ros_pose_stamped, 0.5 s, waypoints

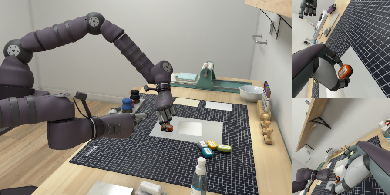R 659 -5 190, -1 99 -13, 100 1 1, 52, tips 15 -5 140, 15 89 140, 7 35 80, -9 32 70, -22 32 63. L 722 257 20, 32 -3 -95, 0 100 -3, 17, tips 14 -20 140, 15 -64 141, 6 -38 65, -9 -37 57, -23 -35 52. Camera 930 -747 527, -27 90 -35, 96 29 1
right_pose: {position: {x: 0.6595, y: -0.0048, z: 0.1901}, orientation: {x: -0.525, y: -0.537, z: -0.466, w: 0.468}}
right_gripper: {position: 0.0517}
right_thumb: {thumb_x: 0.0150, thumb_y: -0.0047, thumb_z: 0.1396}
right_index: {index_x: 0.0147, index_y: 0.0889, index_z: 0.1404}
right_middle: {middle_x: 0.0067, middle_y: 0.0350, middle_z: 0.0798}
right_ring: {ring_x: -0.0088, ring_y: 0.0323, ring_z: 0.0697}
right_little: {little_x: -0.0221, little_y: 0.0319, little_z: 0.0628}
left_pose: {position: {x: 0.7224, y: 0.2567, z: 0.0201}, orientation: {x: -0.004, y: 0.986, z: -0.016, w: 0.164}}
left_gripper: {position: 0.0166}
left_thumb: {thumb_x: 0.0144, thumb_y: -0.0195, thumb_z: 0.1396}
left_index: {index_x: 0.0149, index_y: -0.0642, index_z: 0.1415}
left_middle: {middle_x: 0.0065, middle_y: -0.0381, middle_z: 0.0654}
left_ring: {ring_x: -0.0090, ring_y: -0.0368, ring_z: 0.0571}
left_little: {little_x: -0.0227, little_y: -0.0354, little_z: 0.0518}

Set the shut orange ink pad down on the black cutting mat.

right_pose: {position: {x: 0.6597, y: -0.0049, z: 0.1899}, orientation: {x: -0.525, y: -0.536, z: -0.466, w: 0.469}}
right_gripper: {position: 0.0520}
right_thumb: {thumb_x: 0.0150, thumb_y: -0.0052, thumb_z: 0.1396}
right_index: {index_x: 0.0147, index_y: 0.0890, index_z: 0.1403}
right_middle: {middle_x: 0.0067, middle_y: 0.0349, middle_z: 0.0797}
right_ring: {ring_x: -0.0088, ring_y: 0.0321, ring_z: 0.0690}
right_little: {little_x: -0.0219, little_y: 0.0321, little_z: 0.0628}
left_pose: {position: {x: 0.7226, y: 0.2561, z: 0.0179}, orientation: {x: -0.003, y: 0.986, z: -0.016, w: 0.164}}
left_gripper: {position: 0.0287}
left_thumb: {thumb_x: 0.0153, thumb_y: -0.0101, thumb_z: 0.1395}
left_index: {index_x: 0.0150, index_y: -0.0714, index_z: 0.1404}
left_middle: {middle_x: 0.0065, middle_y: -0.0369, middle_z: 0.0743}
left_ring: {ring_x: -0.0090, ring_y: -0.0341, ring_z: 0.0654}
left_little: {little_x: -0.0221, little_y: -0.0320, little_z: 0.0601}
